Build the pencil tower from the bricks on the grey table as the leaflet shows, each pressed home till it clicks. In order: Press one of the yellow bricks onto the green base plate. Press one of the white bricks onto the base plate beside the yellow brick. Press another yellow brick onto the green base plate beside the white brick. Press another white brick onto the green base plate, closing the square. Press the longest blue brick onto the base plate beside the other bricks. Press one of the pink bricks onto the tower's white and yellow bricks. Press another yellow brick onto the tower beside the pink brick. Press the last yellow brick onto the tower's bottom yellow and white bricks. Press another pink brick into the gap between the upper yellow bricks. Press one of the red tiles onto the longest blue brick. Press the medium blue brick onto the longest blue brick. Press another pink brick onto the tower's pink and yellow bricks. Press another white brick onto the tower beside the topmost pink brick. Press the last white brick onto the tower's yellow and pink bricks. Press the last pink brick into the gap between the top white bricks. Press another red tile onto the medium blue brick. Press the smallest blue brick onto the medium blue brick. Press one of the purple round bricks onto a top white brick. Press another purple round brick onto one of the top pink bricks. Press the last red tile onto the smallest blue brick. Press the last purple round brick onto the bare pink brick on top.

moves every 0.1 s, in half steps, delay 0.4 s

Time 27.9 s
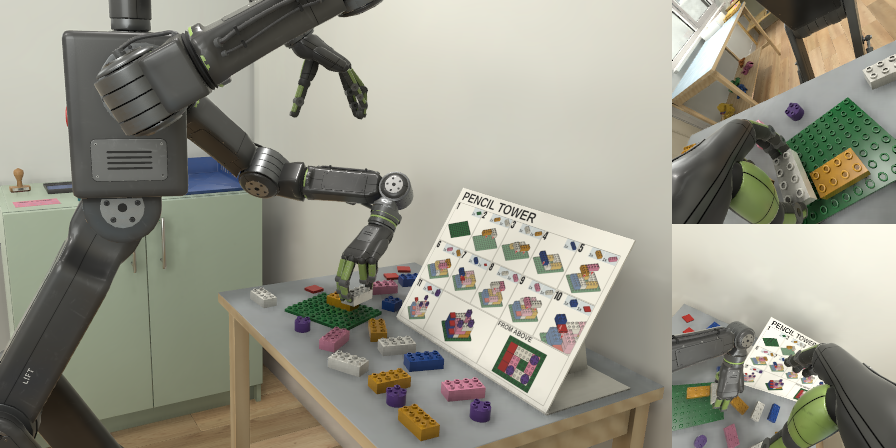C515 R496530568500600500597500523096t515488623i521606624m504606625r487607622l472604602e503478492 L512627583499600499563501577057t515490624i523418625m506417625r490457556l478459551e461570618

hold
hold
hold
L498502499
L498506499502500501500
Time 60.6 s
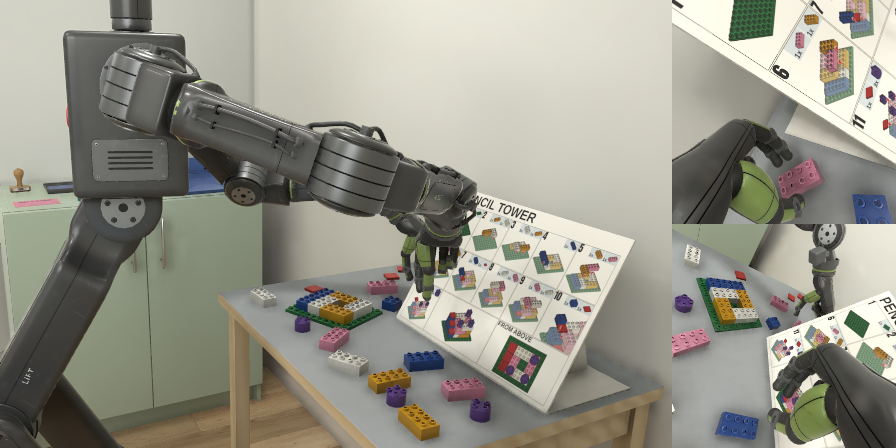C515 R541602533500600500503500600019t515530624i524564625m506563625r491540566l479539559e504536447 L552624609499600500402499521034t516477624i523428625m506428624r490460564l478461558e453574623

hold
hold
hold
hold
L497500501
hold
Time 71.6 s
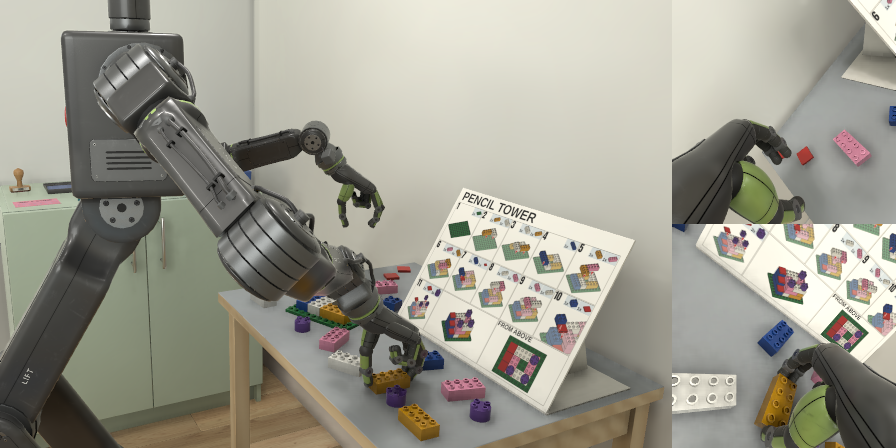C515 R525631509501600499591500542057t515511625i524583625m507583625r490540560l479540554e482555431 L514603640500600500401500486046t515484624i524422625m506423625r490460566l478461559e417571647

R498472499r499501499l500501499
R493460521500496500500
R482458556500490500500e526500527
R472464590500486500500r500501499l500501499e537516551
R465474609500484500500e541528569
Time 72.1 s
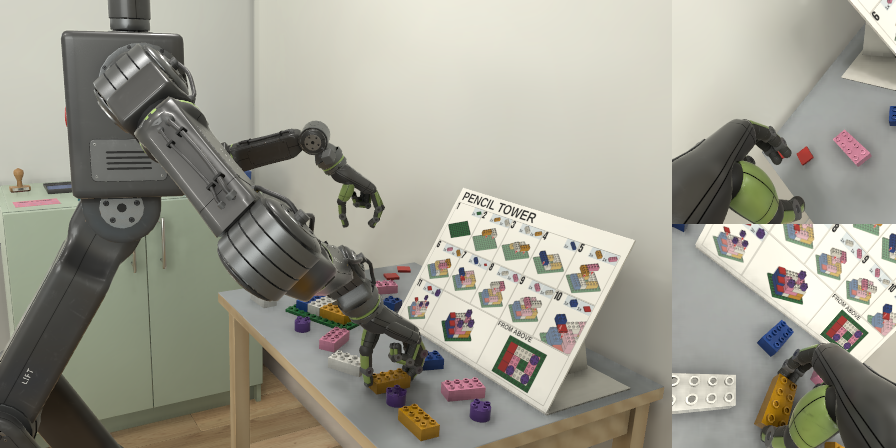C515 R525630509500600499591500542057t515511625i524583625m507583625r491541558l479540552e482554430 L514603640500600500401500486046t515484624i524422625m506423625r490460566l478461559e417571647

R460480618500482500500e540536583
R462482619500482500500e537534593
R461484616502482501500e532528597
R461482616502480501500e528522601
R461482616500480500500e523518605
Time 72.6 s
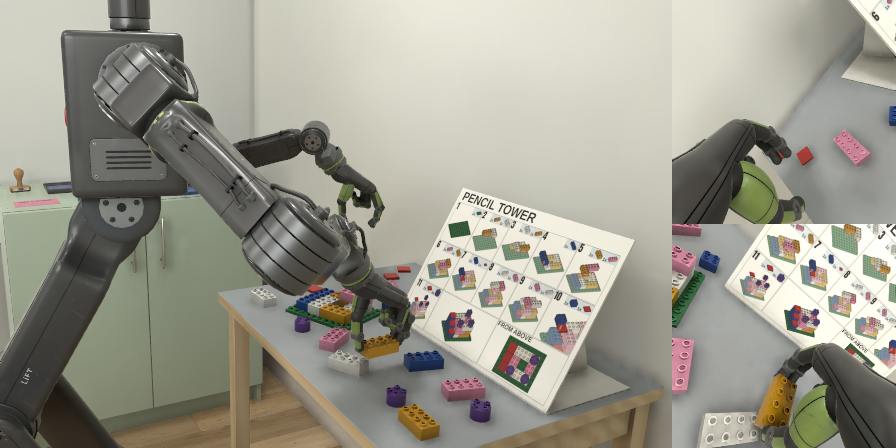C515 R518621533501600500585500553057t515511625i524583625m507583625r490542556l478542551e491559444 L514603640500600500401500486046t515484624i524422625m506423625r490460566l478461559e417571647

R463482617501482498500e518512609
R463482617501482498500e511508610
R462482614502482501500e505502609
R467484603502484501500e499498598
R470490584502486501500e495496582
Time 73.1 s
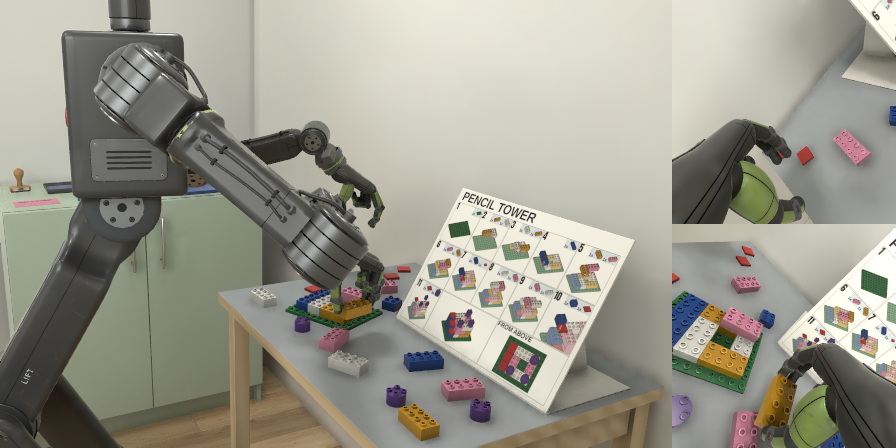C515 R509617562500600500575500566057t515511625i524583625m507583625r490542556l478542551e498564472 L514603641500600500401500486046t515484624i524422625m506423625r490460566l478461559e417571647

R480500560501490498500
R488512533501494498500
R494516510
R497508501
hold
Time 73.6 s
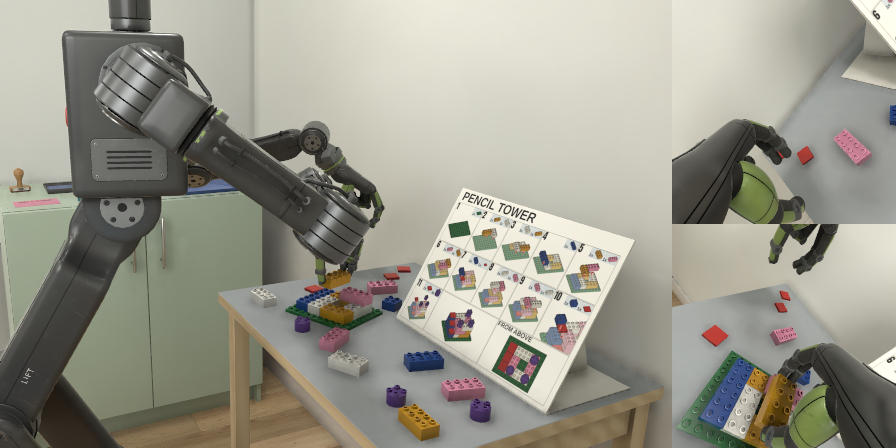C515 R500615591500600500565501576057t515511625i524583625m507583625r490542556l478542551e498564496 L514603641500600500401500486046t515484624i524422625m506423625r490460566l478461559e417571647

hold
hold
R503500502
R508500507
R506500506502502501500
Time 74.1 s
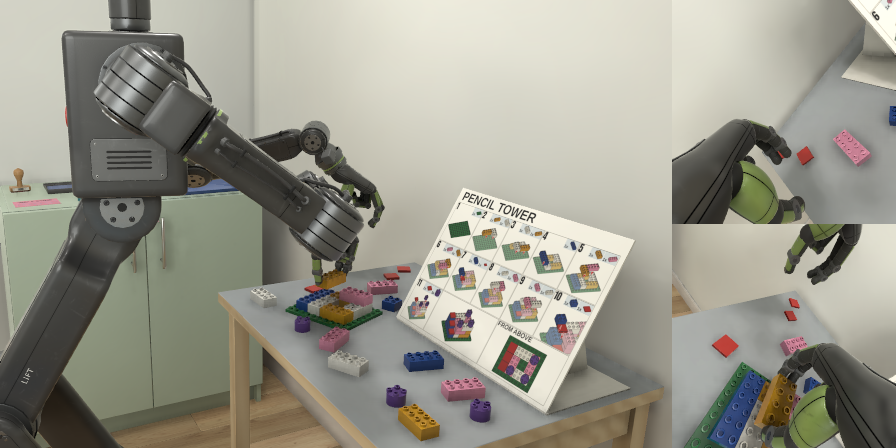C515 R500617593500600500564500577057t515511625i524583625m507583625r490542556l478542551e497565497 L514603641500600500401500486046t515484624i524422625m506423625r490460566l478461559e417571647

R502502501
R499510497
R498516496
R498520496
R499518497
R502514497
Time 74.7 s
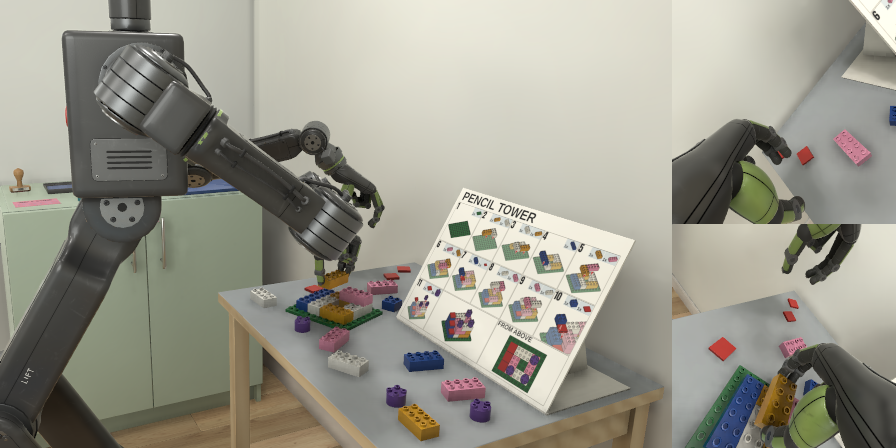C515 R501619594499600500564500577057t515511625i524583625m507583625r490542556l478542551e496566498 L514603641500600500401500486046t515484624i524422625m506423625r490460566l478461559e417571647

R500510496
hold
R499500497501500498500
hold
hold
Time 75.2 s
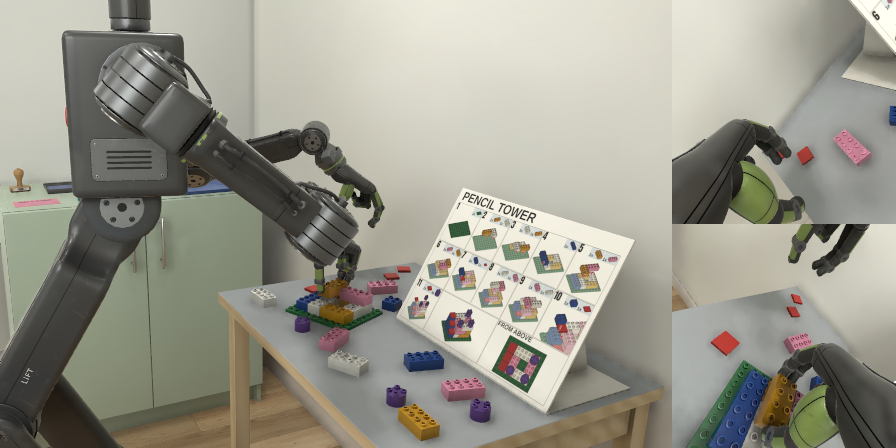C515 R501624594499600500564500577057t515511625i524583625m507583625r490542556l478542551e495568498 L514603641500600500401500486046t515484624i524422625m506423625r490460566l478461559e417571647

R498502496
R498506496
R499514495
R499524493497500501500
R499532490
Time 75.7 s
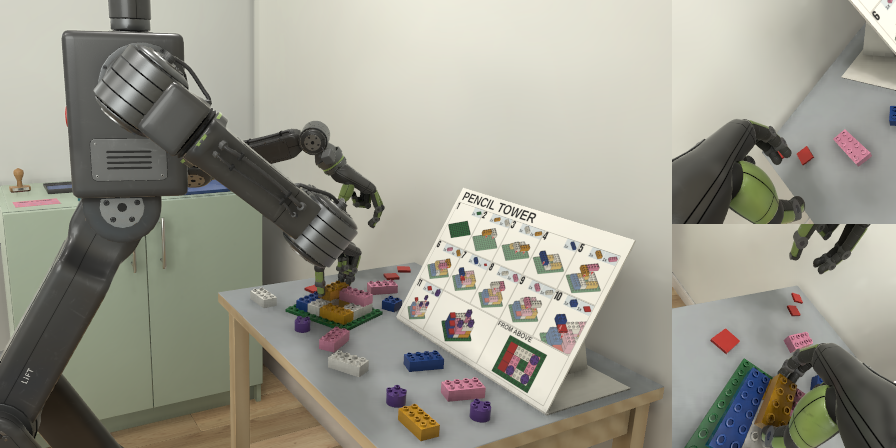C515 R501624594500600501564499577057t515511625i524583625m507583625r490542556l478542551e494568498 L514603641500600500401500486046t515484624i524422625m506423625r490460566l478461559e417571647

R500538488495502501500
R498534487
hold
hold
R499516493497500501500t501519498i499491500m500491499e500500500
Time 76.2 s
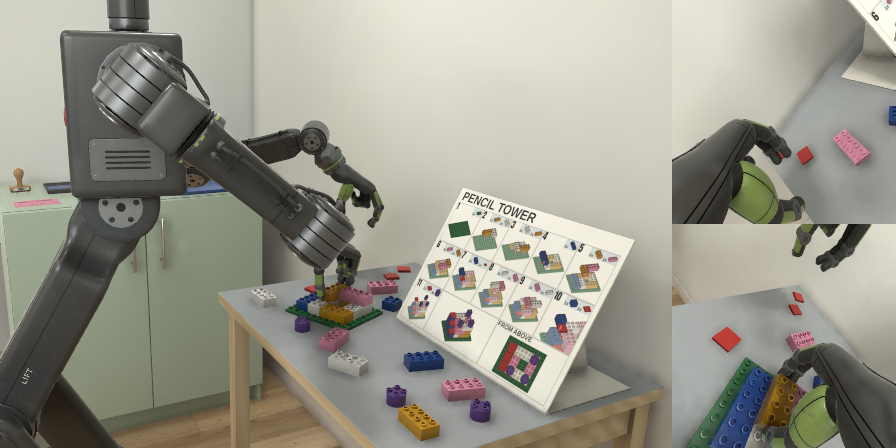C515 R501626594500600501564499577057t515510624i523582625m507582625r490542556l478542551e494569498 L514602640500600500401500486046t515484624i524422625m506423625r490460566l478461559e417571647

R499502497500500500500t501500500i500500501m500499500e504494500
R498500499t500498500i500502500m500502500
R499500497t500497500i500504500m500504500
R498498496t500491499i500511499m500511500r500499502l500499501
R498492496t500490500i500509500r500497503l500499504
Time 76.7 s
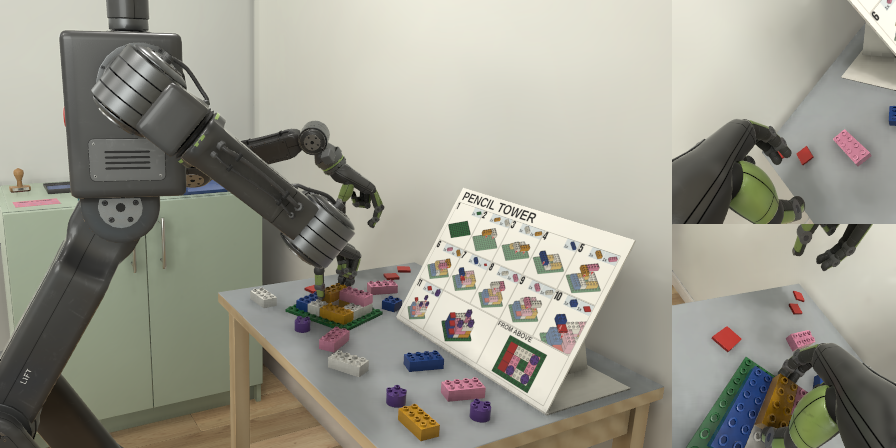C515 R502626594500600500564500576060t515508624i523583626m507583625r490542556l478542551e494568499 L514603641500600500401500486046t515484624i524422625m506423625r490460566l478461559e417571647

R498476496t500494500m500505500r500499506l500499503
R499460493t500509501i500492501m500492501r500500508l501498507
R508450470500502500500t500514500i500487500m500487500
R517450438500506500500t500513500i500489500m500488500
R524470405500510500500t500510500i500496500m500495500r500500501e521486415
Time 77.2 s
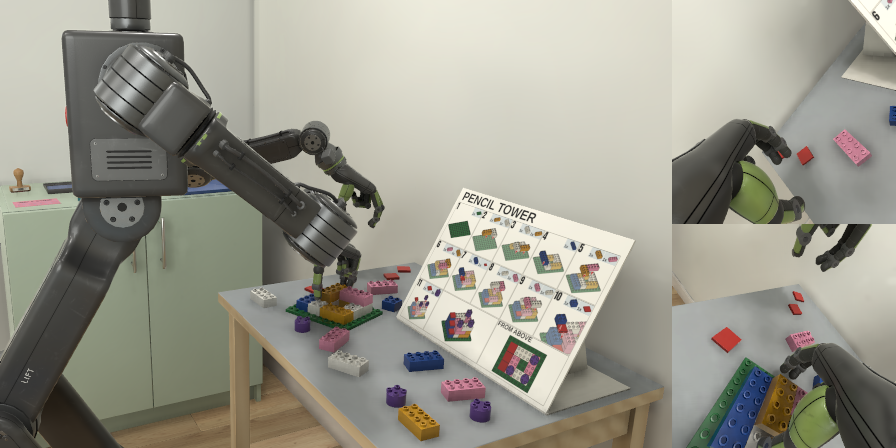C515 R501624594500600500565500576081t515498624i523594625m507593625r490540560l478540554e495567498 L514603641500600500401500486046t515484624i524422625m506423625r490460566l478461559e417571647

R530494383500512500500t500504500i500496500m500496500e513490397
R532506375499512502500t500503500i500496500
R531508377499512502500t500503500i500497500m500497500
R533508378500512500500t501513498i500493499m500493498r500500498l500501498
R533508378500514500500t500504500i500497500m500498500r500500499l500501500e480474390
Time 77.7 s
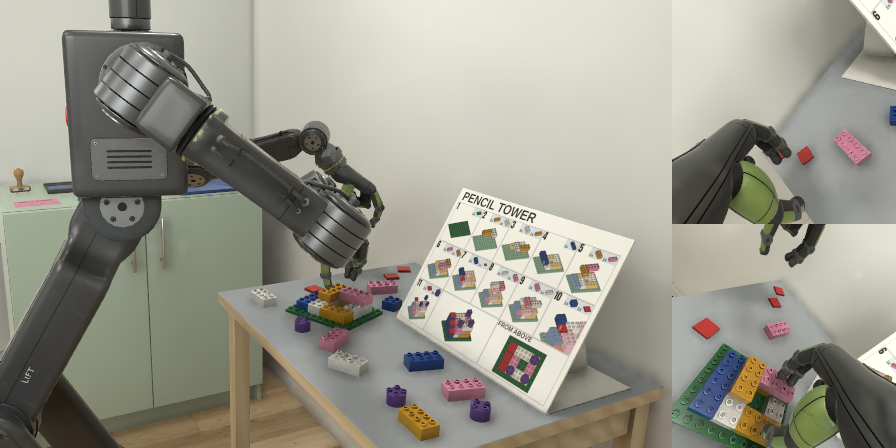C515 R507616572501600500570499571049t515515624i523579626m507579625r490540566l479539559e499564480 L514603640500600500401500486046t515484624i524422625m506423625r490460566l478461559e417571647

R531508377499514502500t500497500i500501500m500502500r500500501l500500501e477466395
R531508377499512502500m500504501r500500501e470462400
R531508377500512500500e461460402
R534508376500514500500e457456411
R533508378500514500500e454454419
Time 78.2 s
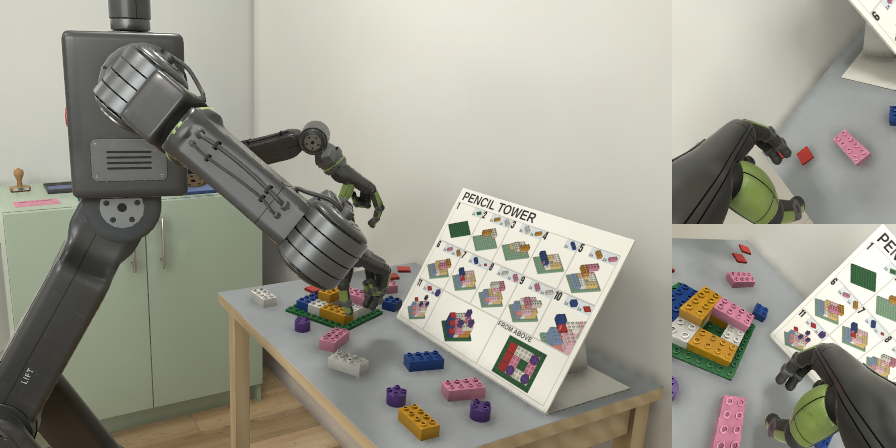C515 R516618539500600500578500562042t515519624i523576625m507576625r490540566l479539560e494559450 L514603641500600500401500486046t515484624i524422625m506423625r490460566l478461559e417571647

R534508376500512500500e454452428
R531508377500512500500e454450435
R532508380500512500500
R530506386500512500500
R527506396498512499500
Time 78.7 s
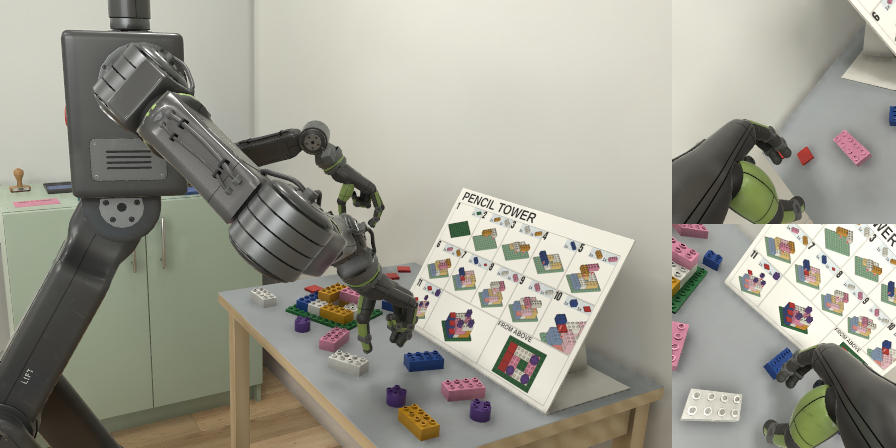C515 R524620509500600501584500554046t515516624i523577625m507578625r490540566l479539560e482547426 L514603640500600500401500486046t515484624i524422625m506423625r490460566l478461559e417571647

R520504421498508499500
R513502450500506500500
R505500475
hold
hold
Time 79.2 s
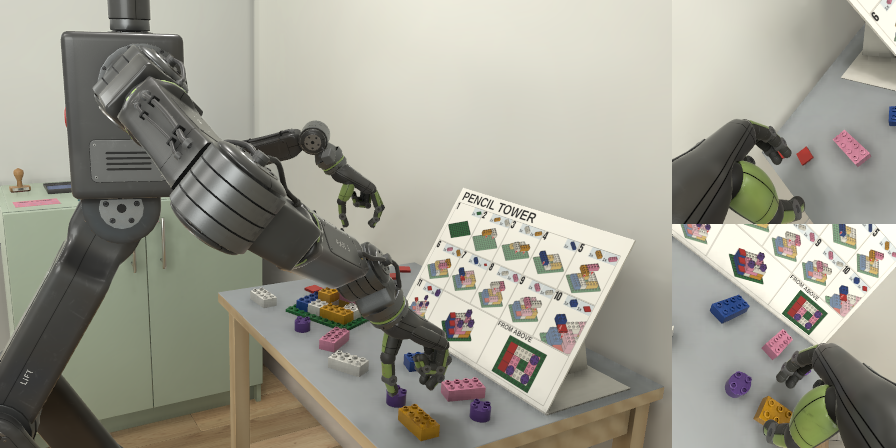C515 R532622480500600500590500545046t515516624i523577625m507578625r490540566l479539560e472536415 L514602640500600500401500486046t515484624i524422625m506423625r490460566l478461559e417571647

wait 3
R499498502
hold
hold
R497498501
hold
R499500502
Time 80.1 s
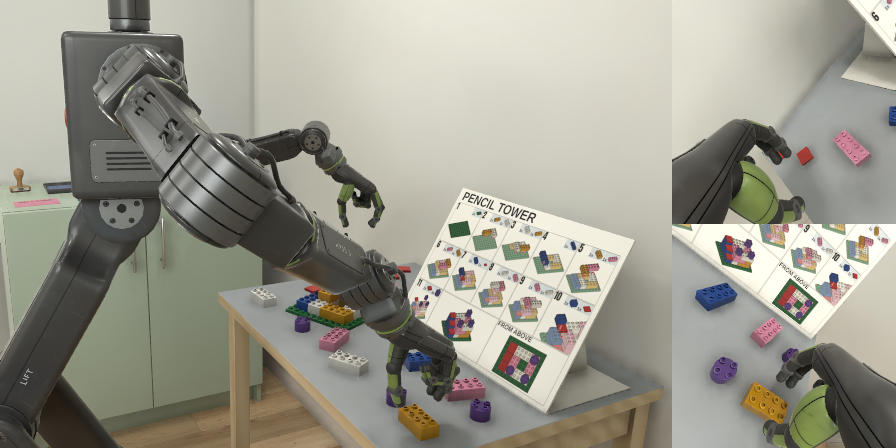C515 R533623478500600500590500544046t515516624i523577625m507578625r490540566l479539560e471535414 L514603640500600500401500486046t515484624i524422625m506423625r490460566l478461559e417571647

R502512504
R504526505t500504500i500496500m500496500
R502532504t501509499m500496499r500500499l500500499
R499532502t500505500i500496500m500496500r499500500
R497522501498500499500t500503500i500495500m500496500r500500501
R498514499t499502501i500495500m500496501r500500501
Ri500495500m500496500l501500501
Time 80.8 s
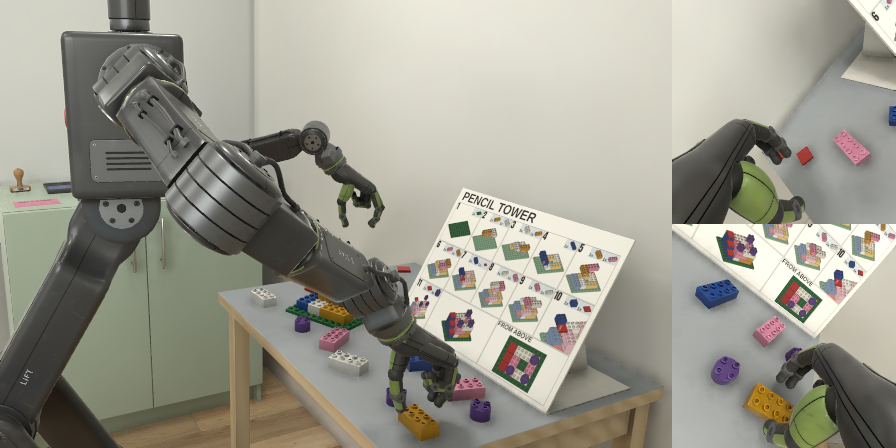C515 R533628479500600500590500544039t515520624i523574625m507575625r490540566l479539560e473539416 L514603640500600500401500486046t515484624i524422625m506423625r490460566l478461559e417571647

Rt500503500i500495500m500495500
R497498501t500499500i501500500m500495500
Ri500501500m500495500
R497496501t501514497i499493498m499496498r500500498l500500499
R498480499t503528492i498486497m499491496r500500497l500500497
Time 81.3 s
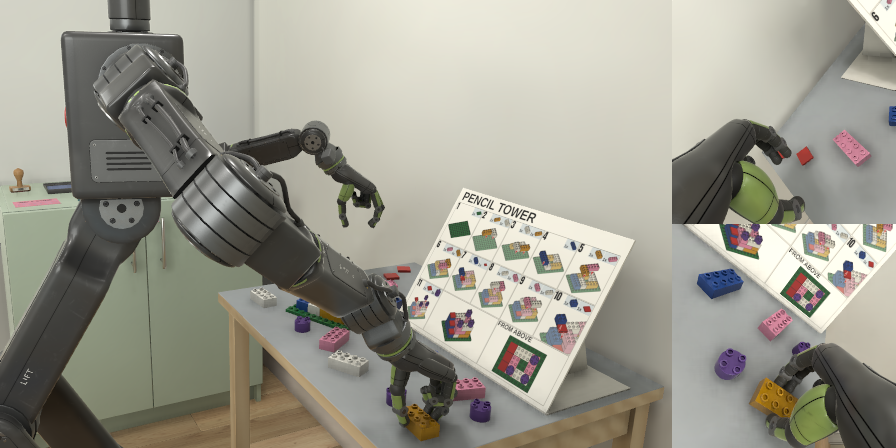C515 R533631479500600500590500544029t515524625i524568626m507569625r490540567l479539560e473541417 L514602640500600500401500486046t515484624i524422625m506423625r490460566l478461559e417571647

R498462503500498500500t504537486i498482494m499486493r500500497
R492446530500484500500t504534486m500485493r500500497l501500497
R484442560500466500500t504534486i498481493m500483493r500500497
R477460588500448500500r500500497l501501498e536490521
R473482609500438500500i497481494r500500497l500500498e553504537
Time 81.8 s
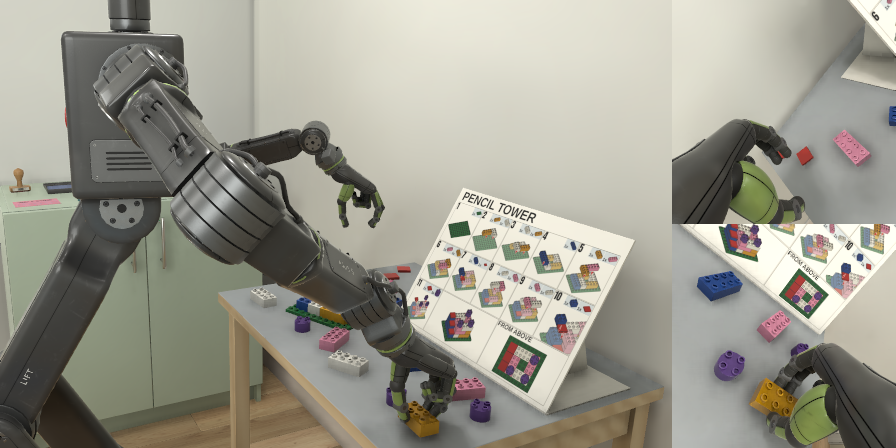C515 R533628479500600500590500544026t515526624i524567626m506567625r490540564l479539557e473539416 L514603640500600500401500486046t515484624i524422625m506423625r490460566l478461559e417571647

R470492617500432500500e564508550
R469496616500432500500r500501497l500500498e569506560
R470494617501432498500
R469494616501432498500
R469494616500430500500m498483493r500501498l500501499
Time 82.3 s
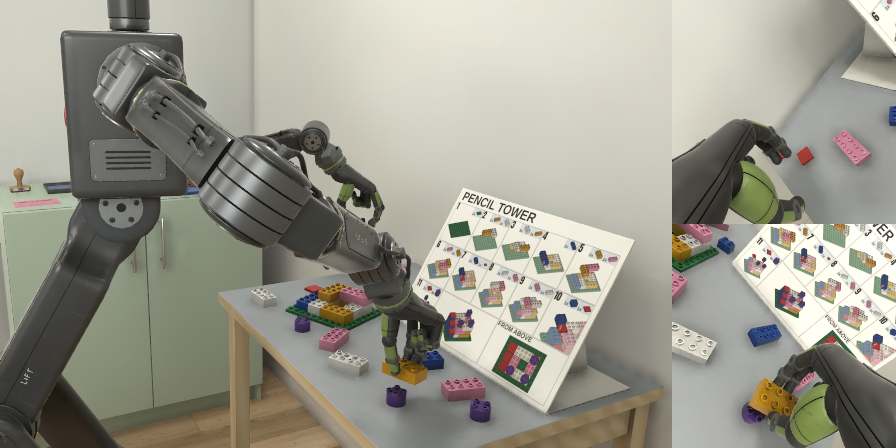C515 R527620503500600499559501580025t515526624i525566626m508567625r490540560l479539554e483537423 L514603640500600500401500486046t515484624i524422625m506423625r490460566l478461559e417571647

R469494616500432500500
R470494617500432500500
R470494617500432500500r499501499l500501499
R469496616502430501500
R467494615503432499500e521526636
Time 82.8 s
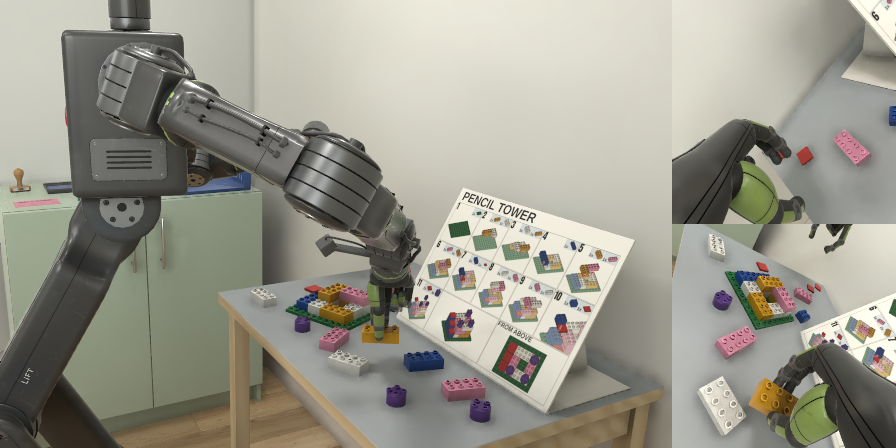C515 R519619538500600499493501600025t515526624i524567626m507567625r490542557l479540552e502539446 L514603640500600500401500486046t515484624i524422625m506423625r490460566l478461559e417571647

R469494607501436498500e510518639
R474494598501442498500e498514637
R479496573501456498500e489510609
R485496547501470498500e489504576
R494496519501486498500
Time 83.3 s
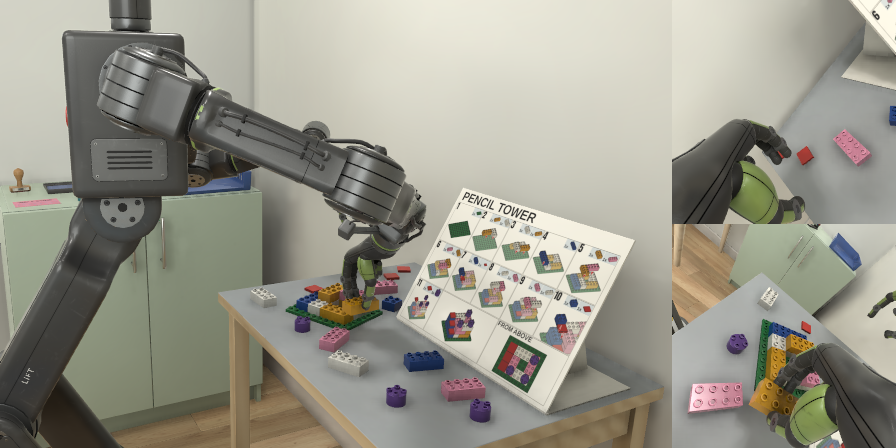C515 R512618565500600499441501581025t515526624i524567626m507567625r490542556l478541551e509546480 L514603641500600500401500486046t515484624i524422625m506423625r490460566l478461559e417571647

R498498503
R499498497
R499498497500500500500
hold
hold
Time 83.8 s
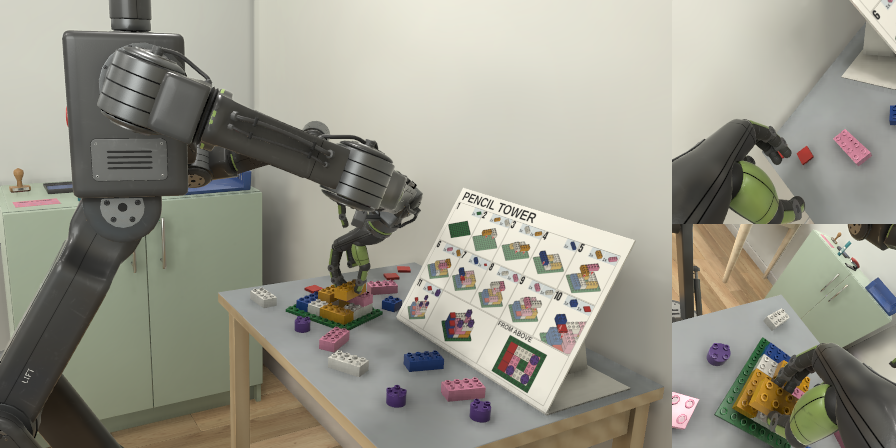C515 R509617577501600500423501564025t515526624i524567626m507567625r490542556l478541551e507547497 L514603641500600500401500486046t515484624i524422625m506423625r490460566l478461559e417571647

R497498498
hold
R496500495501500503500
R492502493498500508500
R492506493498498508500
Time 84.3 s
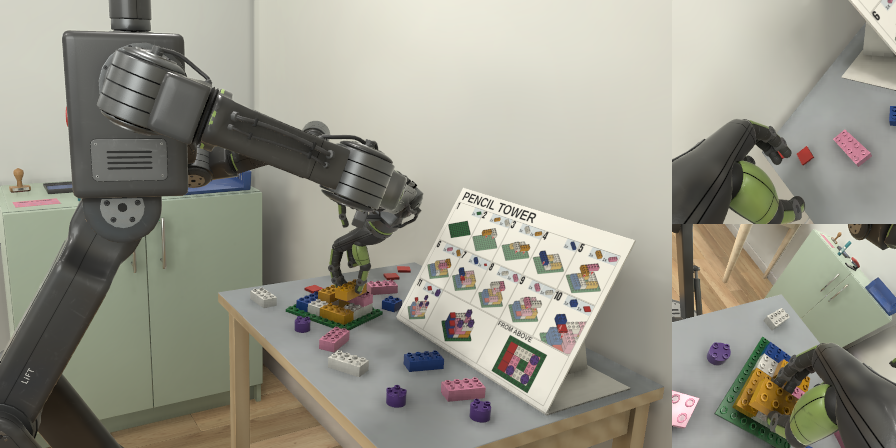C515 R509617578501600500423501564025t515526624i524567626m507567625r490542556l478541551e507547497 L514603641500600500401500486046t515484624i524422625m506423625r490460566l478461559e417571647

R496510495498498503500
R498514496
R499518497
R498518499
R500512500
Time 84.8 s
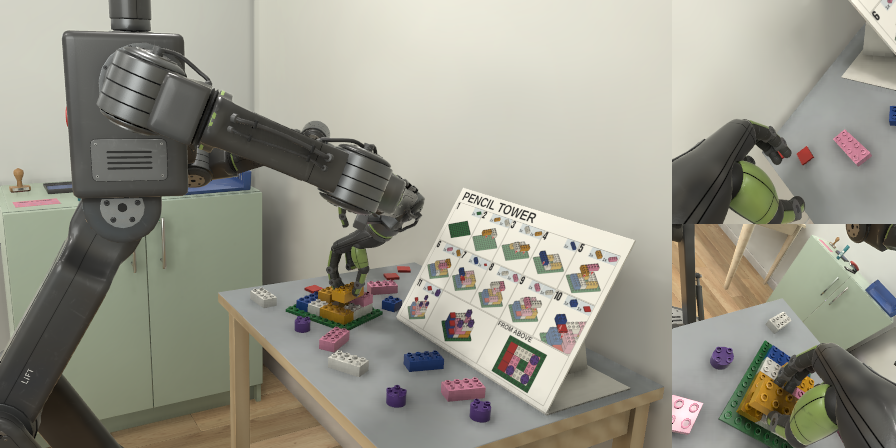C515 R508619577496600498423498563025t515526624i524567626m507567625r490542556l478541551e506549498 L514603641500600500401500486046t515484624i524422625m506423625r490460566l478461559e417571647

R500506500
hold
hold
hold
hold
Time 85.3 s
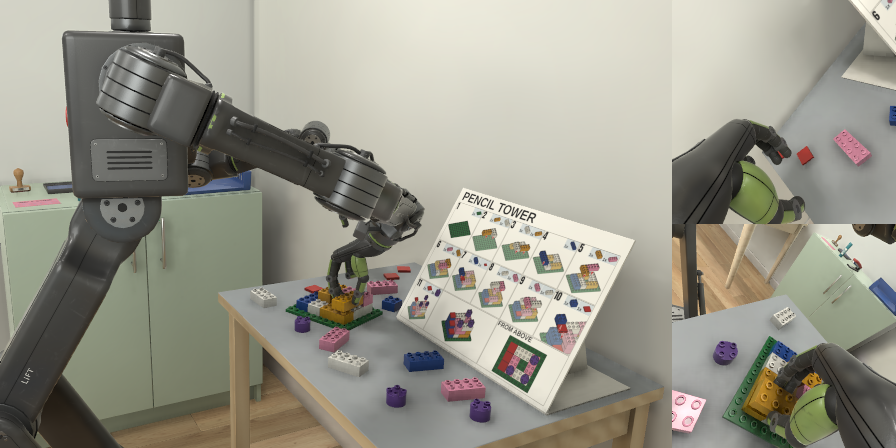C515 R508623577496600498423498563025t515526624i524567626m507567625r490542556l478541551e505551500 L514603641500600500401500486046t515484624i524422625m506423625r490460566l478461559e417571647

hold
R500498496
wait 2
R498496496
hold
R499498497
R499502497t505534487i497480493r500501500
R498506496
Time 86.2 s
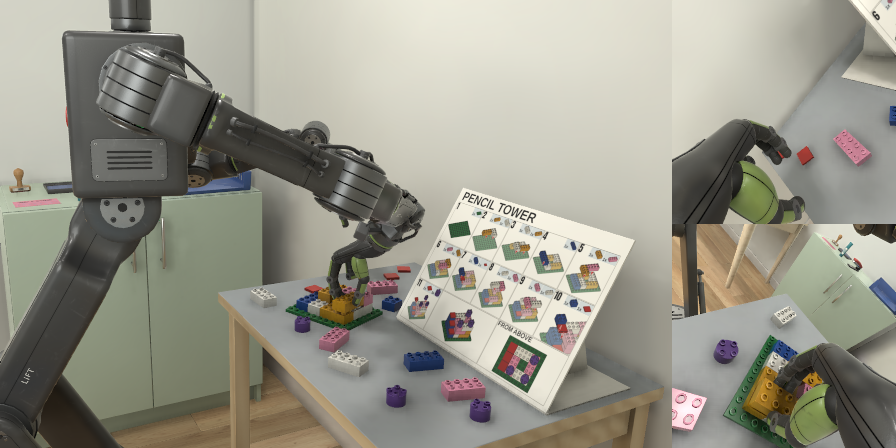C515 R508624577496600498423498563025t515526624i524567626m507567625r490542556l478541551e505551500 L514603641500600500401500486046t515484624i524422625m506423625r490460566l478461559e417571647

R498512496497500501500
R497520494
R498528492
R499534490t504535486i497482494m499484494
R499536490
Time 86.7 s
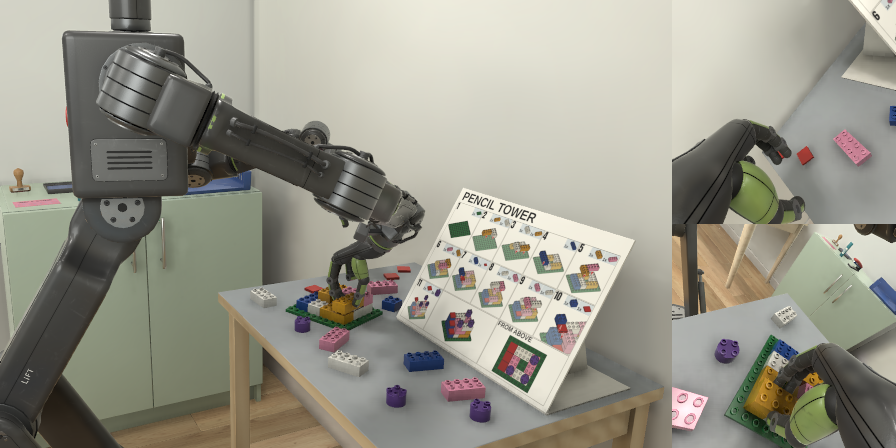C515 R508624576496600498423498563025t515526624i524566626m507567625r490543556l478541551e505552500 L514603641500600500401500486046t515484624i524422625m506423625r490460566l478461559e417571647

hold
hold
hold
R498514492
R498498496500500500500
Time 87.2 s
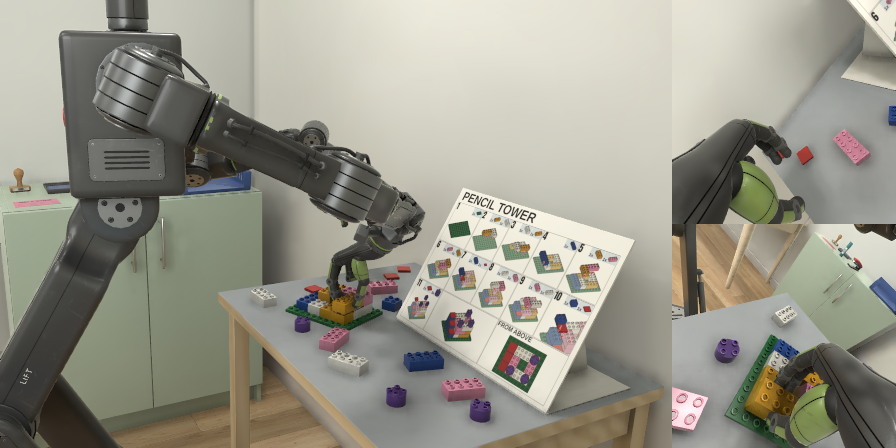C515 R508625577496600498423498563025t515526624i524566625m507566624r490543556l478541551e504552501 L514602640500600500401500486046t515484624i524422625m506423625r490460566l478461559e417571647

R498496499499500502500
R497496498
R495494497
Re502492504
hold
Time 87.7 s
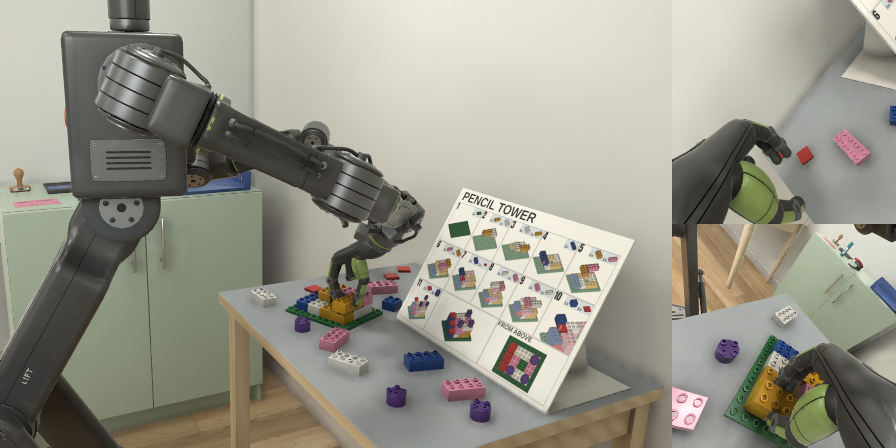C515 R508624577495600497422498563025t515526624i524566625m507566625r490543556l478541551e504552501 L515603641500600500401500486046t515484624i524422625m506423625r490460566l478461559e417571647

R498498499
hold
hold
R499502497501502498500
R499506497504502498500
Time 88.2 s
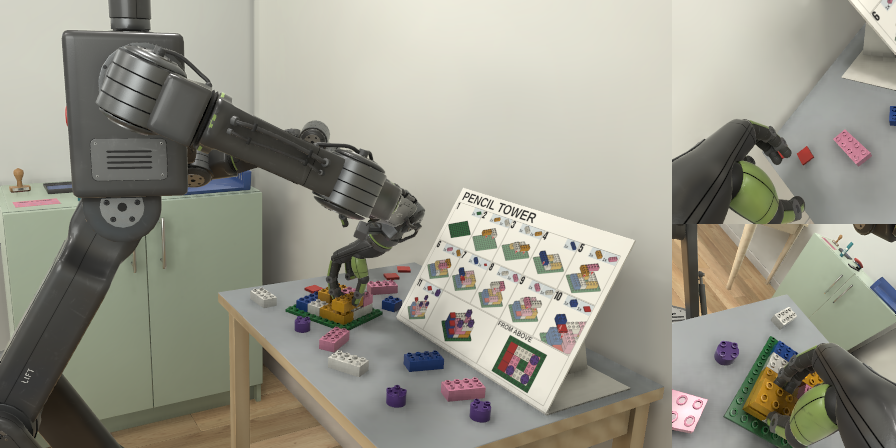C515 R508624577495600497422498563025t515526624i524566625m507566625r490543556l478541551e505551501 L514603641500600500401500486046t515484624i524422625m506423625r490460566l478461559e417571647

R499514495
R498522492
R498528492498500499500
R499534490
R499530490
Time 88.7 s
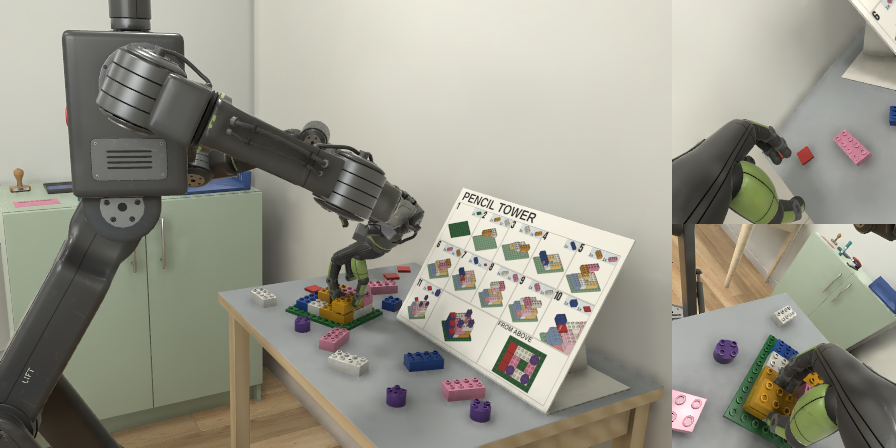C515 R508624577496600499423498564025t515526624i524566625m507566625r490543556l478541551e505552500 L514602640500600500401500486046t515484624i524422625m506423625r490460566l478461559e417571647

hold
hold
R499514495t502518495i499491497m499492497 L504504493500510500500
R498502496499498497500t499500500i500499500m500499500 L509510489500524500500
R498500496t500498500i500502500m500502500 L515520481500540500500
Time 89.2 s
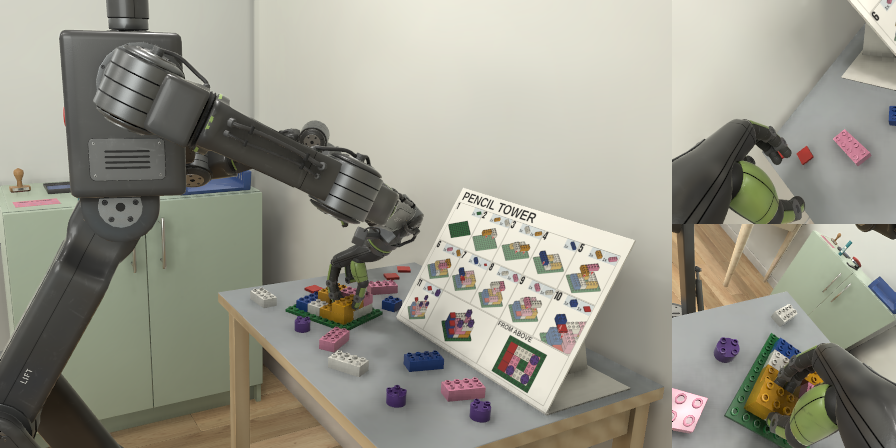C515 R508626577496600499423498564025t515526624i524566625m507566625r490543556l478541551e504552500 L514602640500600500401500486046t515484624i524422625m506423625r490460566l478461559e417571647

R498498496501500498500t500496500i500504500m500504500 L519528474500554500500
Rt500491500i500510500m500510500r500499502l500499501 L522530469501564498500
R499492497t500491500i500510500m500510500r500500504l501497503 L523532467501570498500
R499476497t500495500i500506500m500506500r500499504l501498505 L524534466501572498500
R502460492502504501500t501499500r500497504 L524534466501572498500
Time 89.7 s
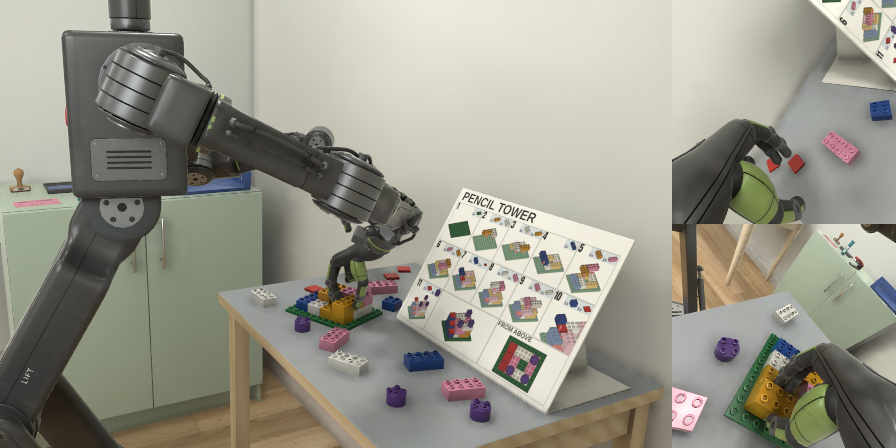C515 R508625577498600499423499563031t515523624i524568625m507569625r490543556l478541551e504552499 L517607637499600500401499514046t515484624i524422625m506423625r490460566l478461559e420570648

R524450466500520500500t501501500r500498504l500500502e523468444 L524534466501572498500
R548448435501538498500r500499505l500500502e527462407 L526534466501572498500
R564452412501552498500e520464385 L523532467503568499500
R572458403500558500500l501500502e505470378 L522528469503562499500
R575462400500560500500e497466388 L515522478500548500500
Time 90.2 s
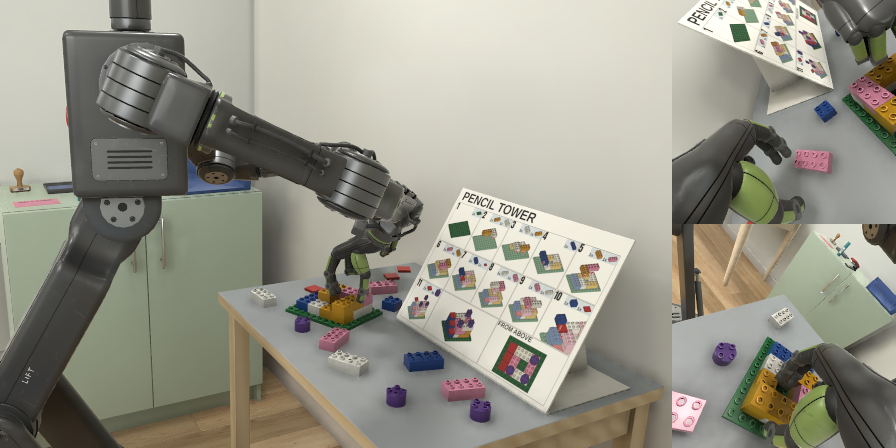C515 R510618574498600499427499568047t515515624i524577625m507578625r490540562l479539556e508548493 L524617629500600500430500571046t515484624i524422625m506423625r490460566l478461559e435568644

R573464401500560500500l500500502e489464395 L508514486500532500500
R570464406501558498500e485462409 L501506494501516498500
R562466416498552499500e481470425
R548474435498540499500e485480450 L497498501
R531482458500526500500e491488472
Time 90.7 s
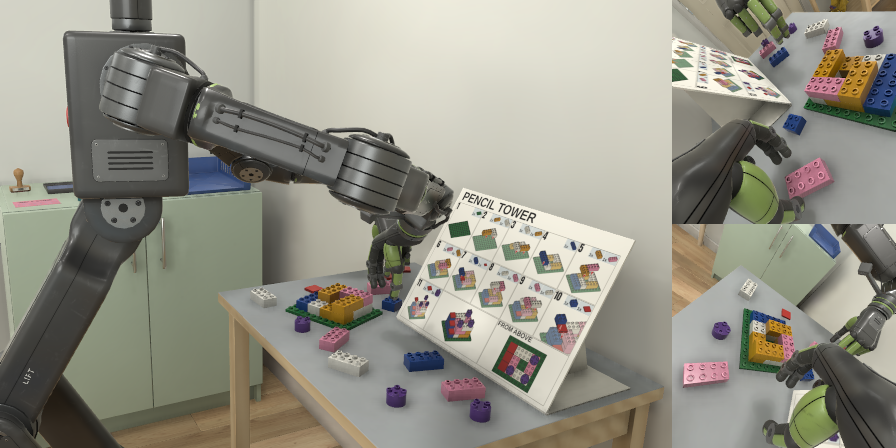C515 R529607549499600500471500596046t515516624i524577625m507578625r490540566l479539559e509538462 L530625622500600500472500596046t515484624i524422625m506423625r490460566l478461559e454564635

R514492480500512500500
R503496495
hold
hold
hold
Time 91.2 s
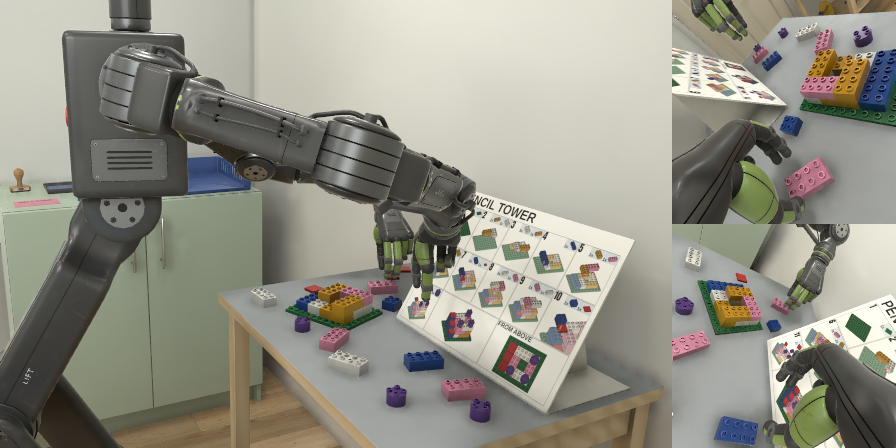C515 R541602534500600500503500600046t515516624i524577625m507578625r490540566l478539560e505533448 L530625622500600500475500597046t515484624i524422625m506423625r490460566l478461559e455563634

hold
R497498501 L497498501
hold
R497498501
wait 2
L503510499
L506524497t500496500i500504500m500504500
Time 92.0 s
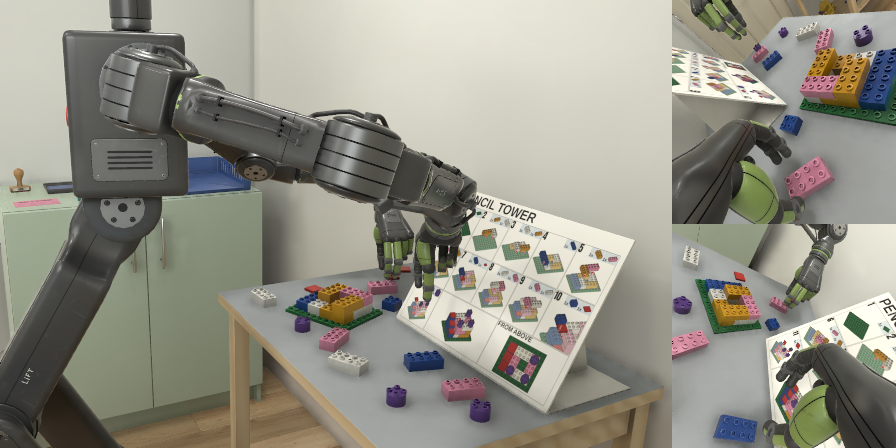C515 R541602534500600500503500600046t515516624i524577625m507578625r490540566l478539560e505533449 L530625622500600500474500597046t515484624i524422625m506423625r490460566l478461559e455563634

L505530496t501492499i500503500m500503499r500500499l501500500
L501528498502500501500t500496500i500503500m500503500r500499500
L498522499t500497501i500504501m500504501
L498514499t500498501r500500501
Lt500497500i500504500m500504500
Lt500495500i500506500m500505500
